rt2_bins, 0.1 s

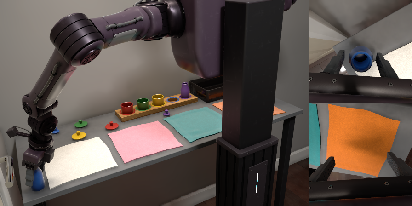R 260 -341 154, 1 5 -100, 22 -97 -5, 110. L 165 637 52, 19 28 -94, 82 -57 -1, 66. Base. Camera -757 625 646, 83 -39 -41, -45 -89 -7

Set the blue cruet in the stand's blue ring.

0 128 128 128 128 128 128 0 128 128 128 128 128 128 103 128 128 128
